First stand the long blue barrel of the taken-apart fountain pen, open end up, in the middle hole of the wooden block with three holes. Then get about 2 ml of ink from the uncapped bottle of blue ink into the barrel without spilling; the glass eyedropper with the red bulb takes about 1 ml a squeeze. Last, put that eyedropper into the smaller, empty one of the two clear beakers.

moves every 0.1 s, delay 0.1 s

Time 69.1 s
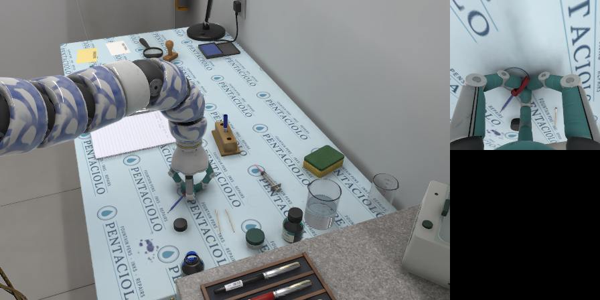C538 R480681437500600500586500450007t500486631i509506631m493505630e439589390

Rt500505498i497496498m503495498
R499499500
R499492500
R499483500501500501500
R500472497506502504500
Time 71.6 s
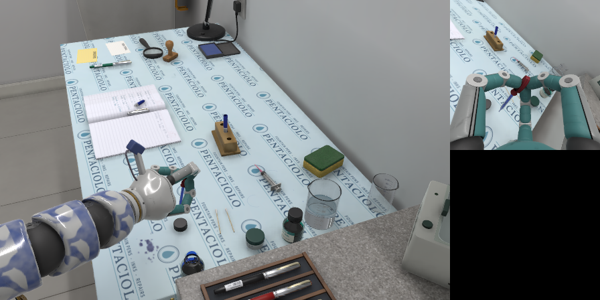C538 R485633398560524577578502438006t500486632i509505631m493505631e390608304

R503489475506517491500
R503488469506519491500e496499473
R502486462506521490500e489499480
R503490457504522492500e481499489
R504498457503522495500e478500499
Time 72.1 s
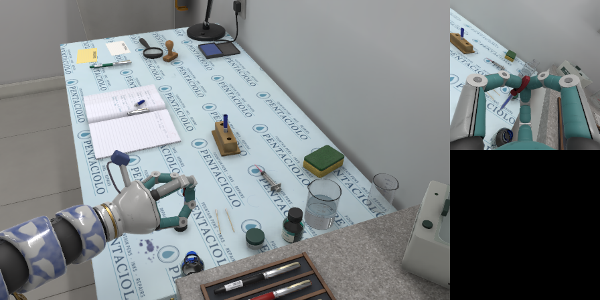C538 R487627382581508558559500419006t500486632i509505631m493505631e387608292

R503510468501518497500e484503504
R502518482500513498500
R501517494
hold
R500504500500502500500
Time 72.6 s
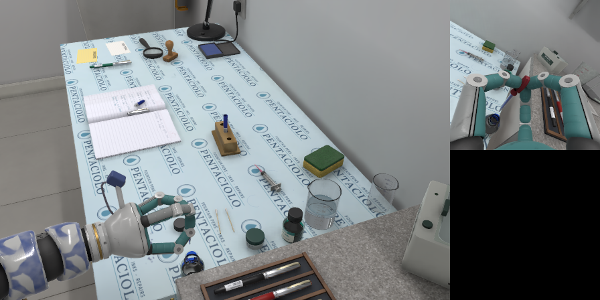C538 R488632373590505544544499410006t500486632i509505631m493505631e384609293

hold
R500501501
hold
Rt500506496i499496498m501494498
hold
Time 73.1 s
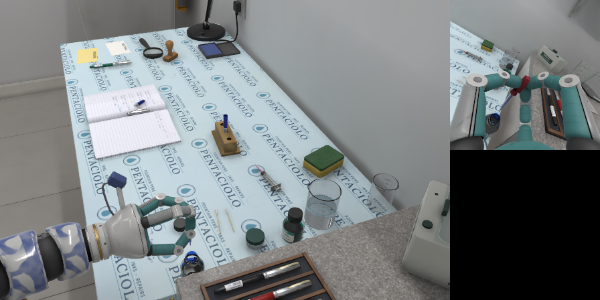C538 R488632373590505543543499410006t500486631i509505631m493505631e384609294

R501501502
hold
hold
hold
R500509500499500500500
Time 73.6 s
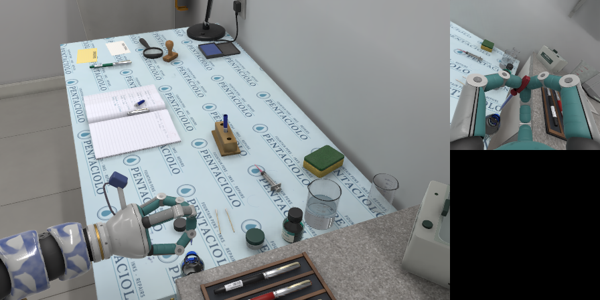C538 R489632373590505543543499410006t500486631i509505631m493504631e384610295

R500519500497500499500
R500528501
R500531501
R500532501
R499532501
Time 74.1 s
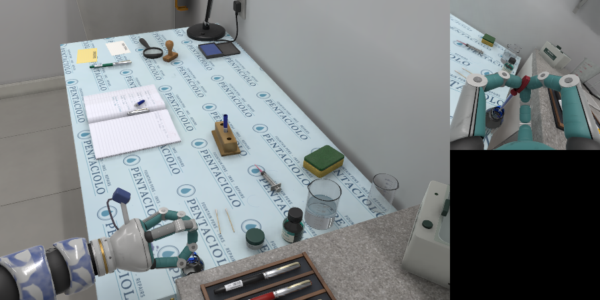C538 R489644373590505543543497410006t500486631i509505631m493504631e390614293

R500526502
R500521501
R500512501
hold
hold
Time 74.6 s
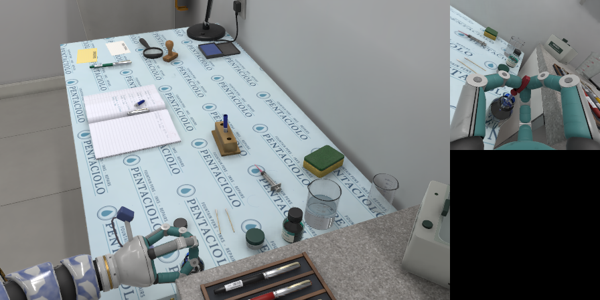C538 R489652373590505543543497410006t500486631i509505631m493504631e394616295

hold
hold
hold
hold
R499500501
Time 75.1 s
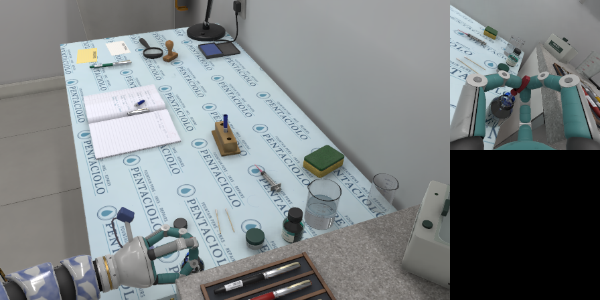C538 R489652373590506543543497410006t500486631i509505631m493504631e393616295

hold
hold
hold
Rt500503498i500498499m501497499
Rt500499500i499500500m501500500
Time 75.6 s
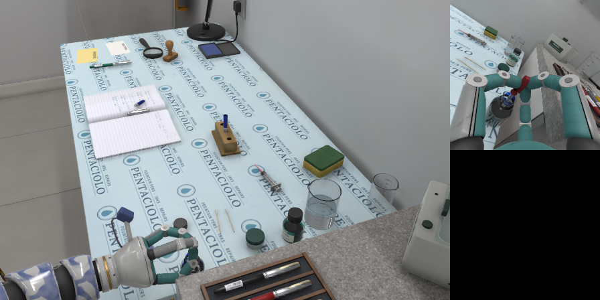C538 R489652373590506543543497410006t500486631i509505631m493505631e393616295

Rt500498500i502501500m498501500
Rt500497500i503501500m497501500
hold
Rt500500499m498500500
hold
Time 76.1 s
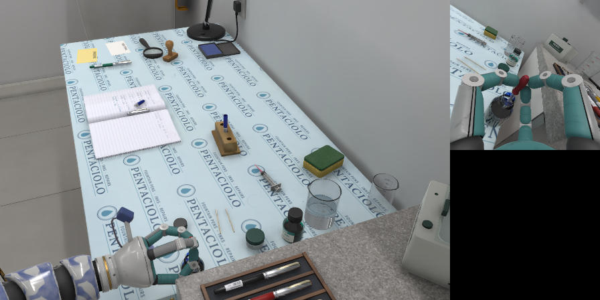C538 R489652373590506543543497410013t500481632i511507631m491506632e393616295

Rm499500500
Rt500502499
hold
hold
hold
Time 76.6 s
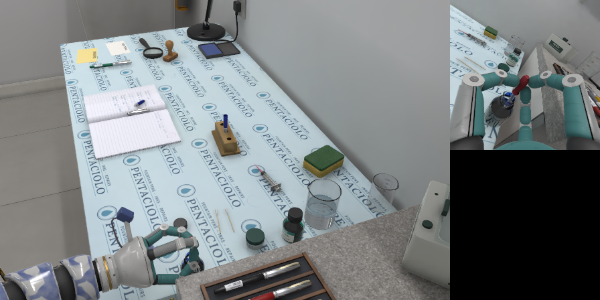C538 R489652373590506543543497410013t500482632i512507631m490507632e393616295

Rt500501500m500499500
hold
hold
hold
R500496500
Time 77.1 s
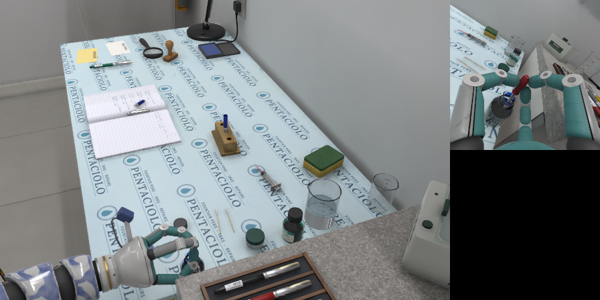C538 R489652373590506543543497410013t500482632i512507631m490507632e393616295

R500490500
R499481501e494493495
R499471502
R500461505501499500500
R502455509502498499500
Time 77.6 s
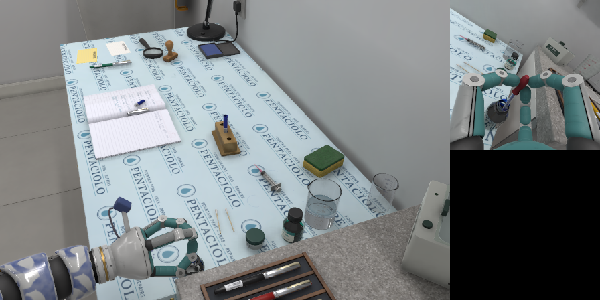C538 R488643373590506543543497410013t500482632i512507631m490507632e389613294

R503456521504495497500
R505466534505493495500
R507475547506492495500
R508482554505491496500
R508485557505491497500e533507525
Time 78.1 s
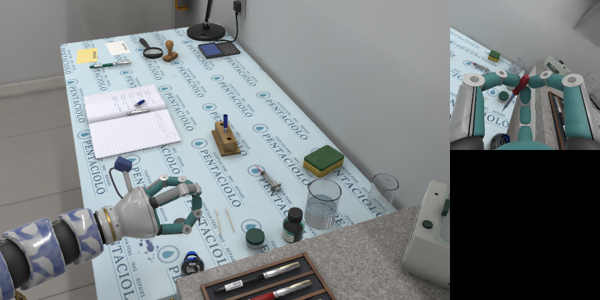C538 R491628389586498551551501414013t500482632i512507631m490507632e393612301

R508488557504490497500
R507492557503490498500
R508493557502490498500
R508494557502491498500
R508494557501491498500
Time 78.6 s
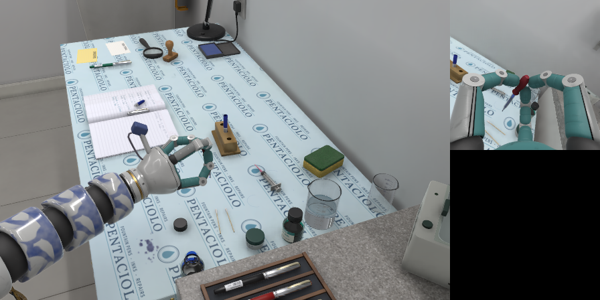C538 R494624415577491563563503423013t500482632i512507631m490507632e409615314

R508494557501491499500
R507497556500491500500
R507496557499491500500
R508497557498492499500
R508500557498492500500
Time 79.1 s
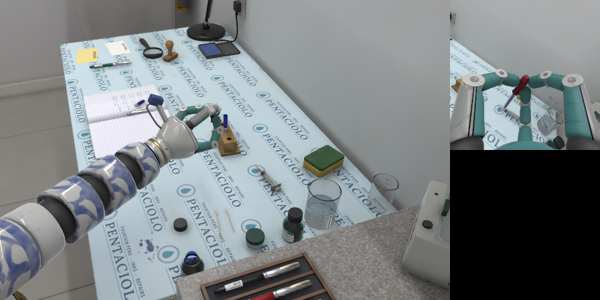C538 R497622442568489573573502432013t500482632i512507631m490507632e422615332

R508500558498493501500e529493542
R507501557497493502500e525491543
R508502557496494503500e521490546
R507504556495495504500
R507506556494496505500
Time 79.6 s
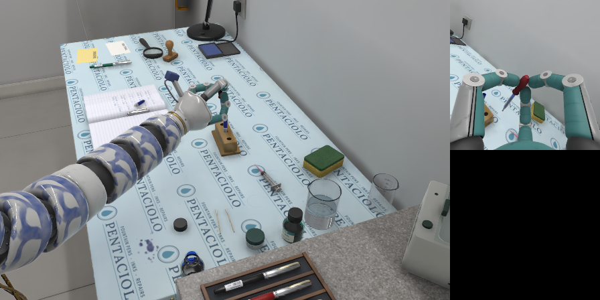C538 R500622468560493579580501440013t500482632i512507631m490507632e433611353

R506509553494496505500
R506511548494497506500
R504517536494498505500
R502517524495498505500
R501517512496499503500
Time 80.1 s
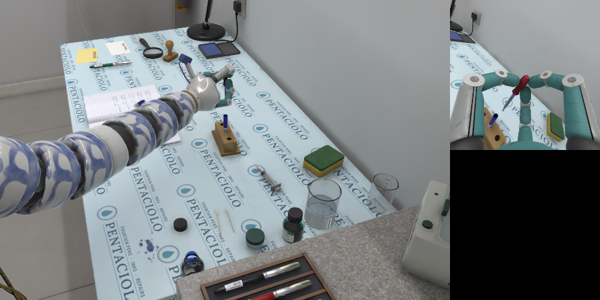C538 R502628488557504582582503443013t500482632i512507631m490507632e437606372

hold
hold
R500501500499500501500
hold
hold
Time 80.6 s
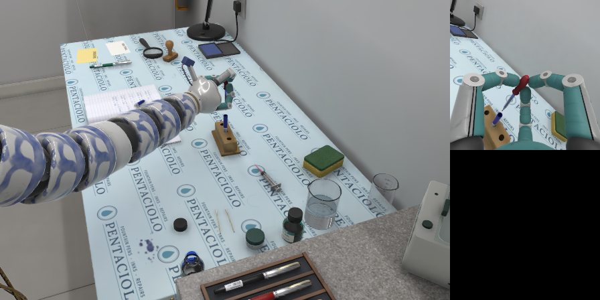C538 R503631489556507582582503443013t500482632i512507631m490507632e437605373

R499499500
hold
hold
R499502500
R499505499
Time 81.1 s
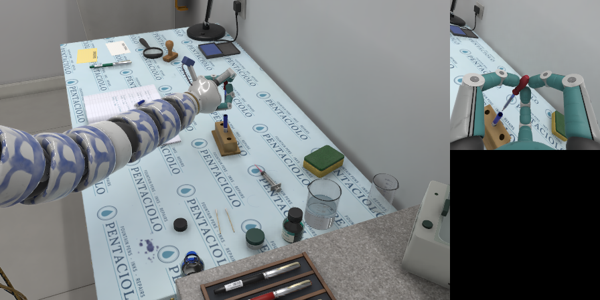C538 R503631489556507582582503443013t500482632i512507631m490507632e437605373

R499508499
R499509499
R499509499
R499508500
R499507501
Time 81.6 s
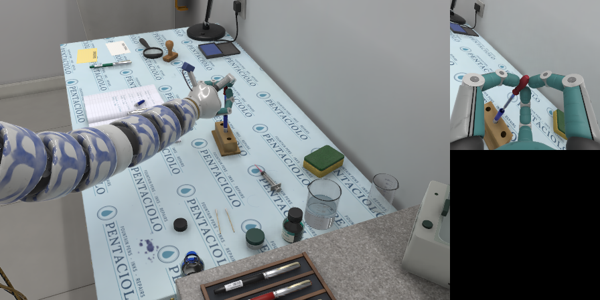C538 R503635489556507582582503443013t500482632i512507631m490507632e438606374

R499507501
R499505500
R500503499
hold
hold
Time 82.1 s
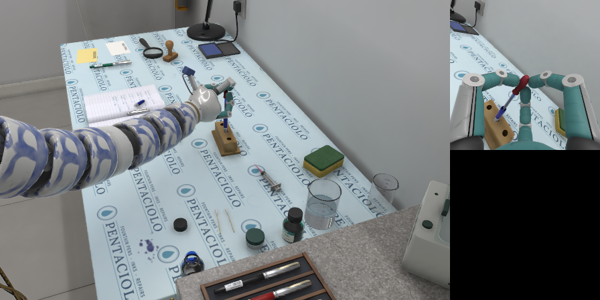C538 R503637489556507582582503443013t500482632i512507631m490507632e438605375

hold
R500500500t500503499i498498500m502499499
R502500500t500505497i496497498m505497497
R502500499t500506497i494496497m506496496
R502500499t500506497i494496496
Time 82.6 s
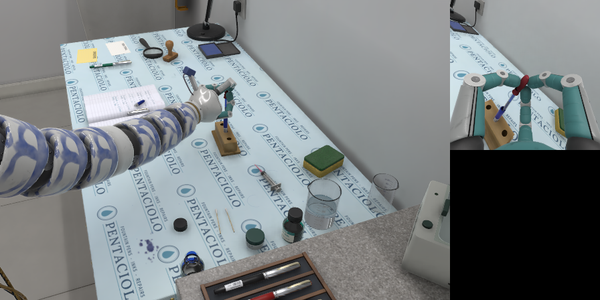C538 R503637489556507582582503443007t500484631i509506631m493505630e438605376

Ri496497498
Rt500505498m503497499
Rm504497499
Rt500505497i496497498
Rt500506497m504496498
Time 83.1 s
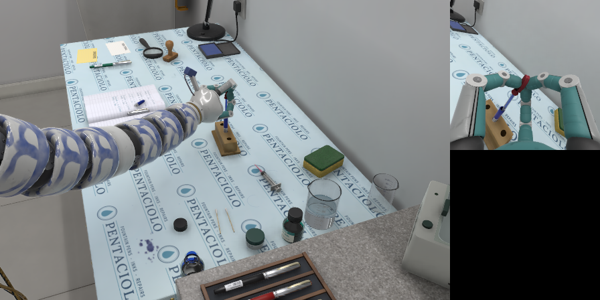C538 R504637489556507582582503443005t500486631i508505631m494505631e438605375

hold
Ri495496496m504496497
hold
hold
hold
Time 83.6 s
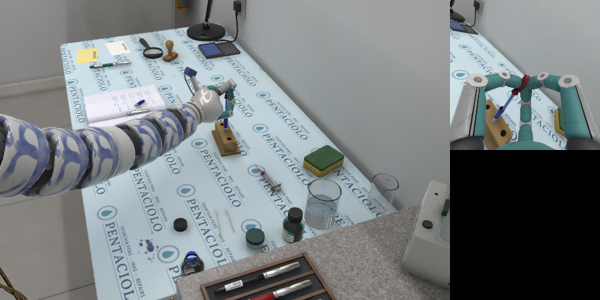C538 R504637489556507582582503443004t500486632i508505631m495505631e438605375

hold
R499499500
hold
R499499500
R499499500
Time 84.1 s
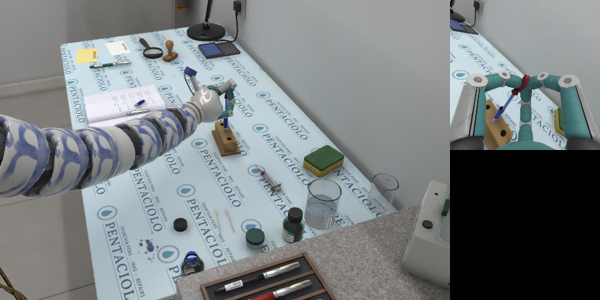C538 R504637489556507582582503443004t500486632i508505631m495505631e438605375

hold
hold
hold
hold
hold
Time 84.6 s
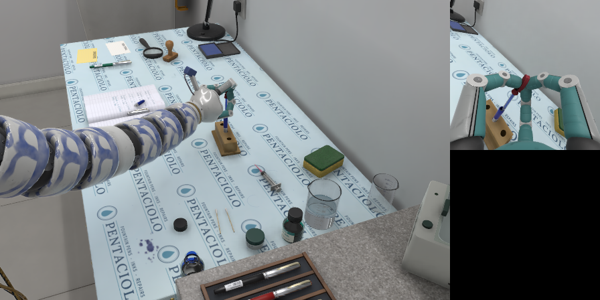C538 R504637489556507582582503443004t500486632i508505631m495505631e438605375

hold
R499492500
R499484499501500499500
R498476492502500498500
R497472484504500496500
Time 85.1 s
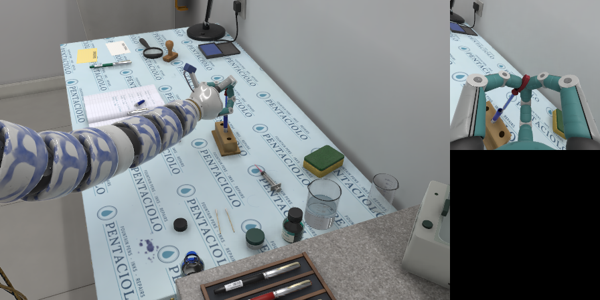C538 R503633488557506582582502443004t500486632i508505631m495505631e438606373

R495474469505501495500t500506496m503495497
R492479456507501493500e496511453
R491485447506502493500e494512446
R490486446506503494500e491511446
R491492444505504496500
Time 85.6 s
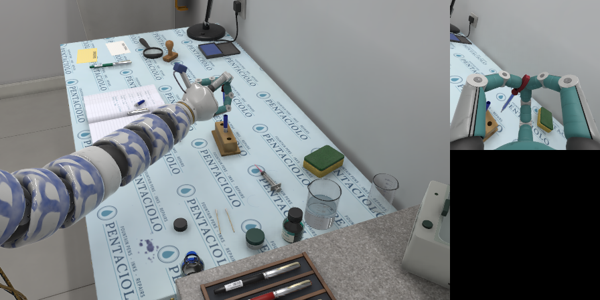C538 R501623469559495581581500441004t500486632i508505631m494505631e435611352

R490492444504505497500
R491495442503506497500
R490494443503507498500
R490497443503508499500
R490496444502508500500
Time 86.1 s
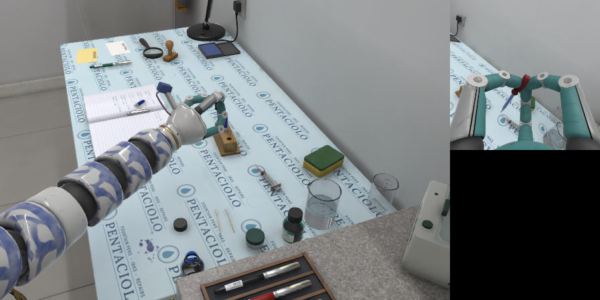C538 R498619443566490574575501433004t500486632i508505631m494505631e424614331

R490499443501509500500
R490499444501509501500e468500462
R490501443500509501500e468498463
R490502444499509502500e466496465
R490502444498510502500e464495468
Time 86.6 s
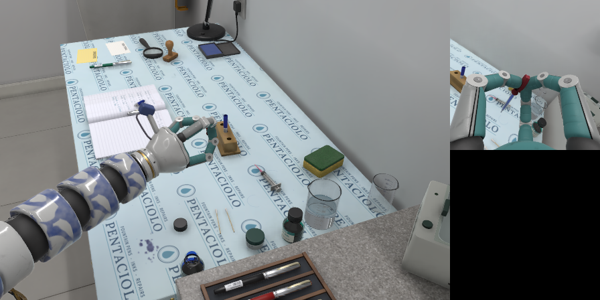C538 R494619416576492564565503424004t500486632i508505631m494505631e408614314

R490503445498510502500e464494470
R490505445497510502500
R491505445497510501500m503495498
R491508446496509502500
R491512447495509503500
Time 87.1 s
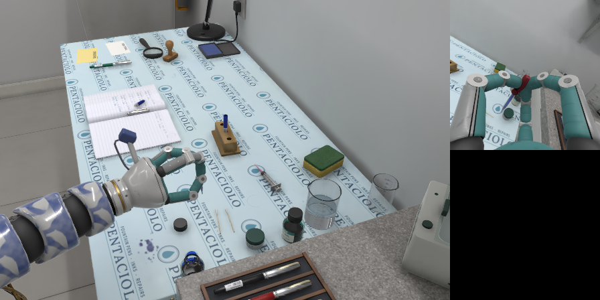C538 R490621390585498552552501415004t500486632i508505631m495505631e391610301

R493514453495508503500
R494516460495507503500
R496519474496506503500
R498519487
R500514497499502501500
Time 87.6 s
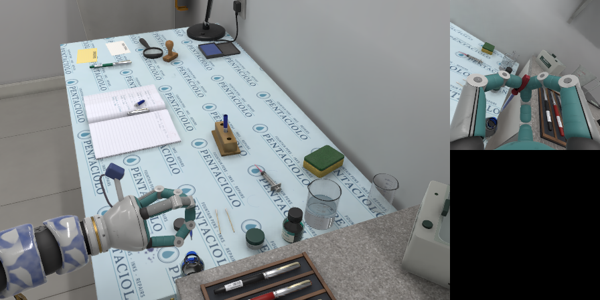C538 R488629373590505544544497410004t500486632i508505631m495505631e382608295

R500507500
hold
hold
hold
Rm502494498
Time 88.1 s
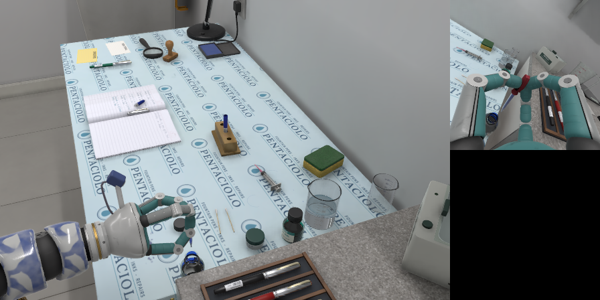C538 R488631373590506543543497410004t500486632i508505631m495505631e382609295

hold
R500500502
hold
hold
hold
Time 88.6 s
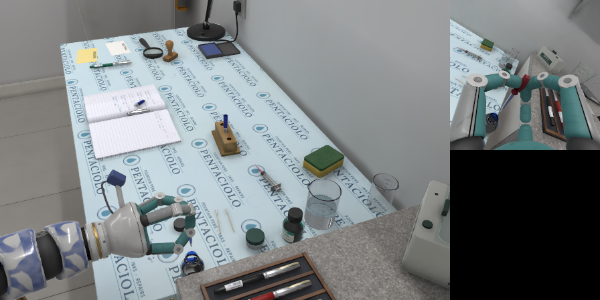C538 R488631373590506543543497410004t500486632i508505631m494505631e382609295

R501508501501500500500
R501516501502500500500
R500524502503500500500
R500527501e518510494
R500528501e516509497
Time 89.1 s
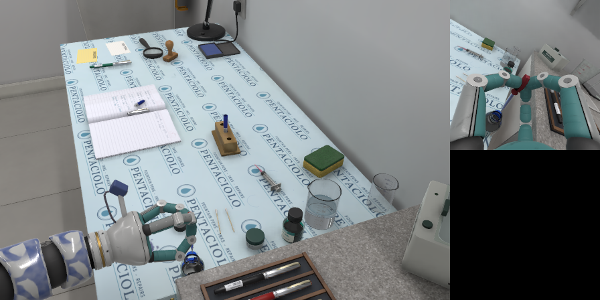C538 R488638373590504544544500410004t500486632i508505631m494505631e388612293

R499530500500501501500e514509500
R499528501
R500524501
R500521501
R500516501
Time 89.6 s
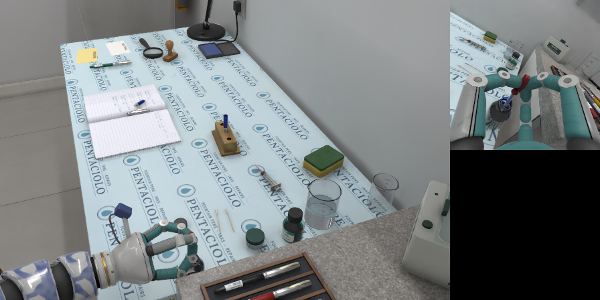C538 R488651373590504543543500410004t500486632i508505631m494505631e394616293

hold
R500505500
hold
hold
hold
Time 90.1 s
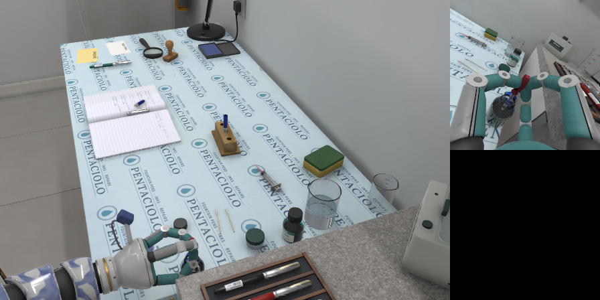C538 R489653373590505543543500410004t500486632i508505631m494505631e395617294

Rt500505497i496497497m501496499
Rt500502499i499499499m500498500
Rt500499500i501500500m499500500
Rt500497500i502501500m498501500
hold
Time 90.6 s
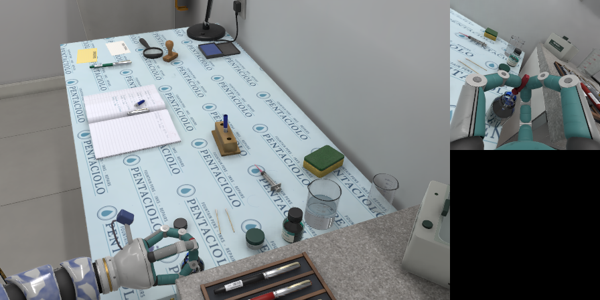C538 R489653373590505543543500410008t500483633i509506632m493506632e395617294

Rt500500499
Ri501500500m499500500
Rm499500500
Rt500502499i501500500
hold
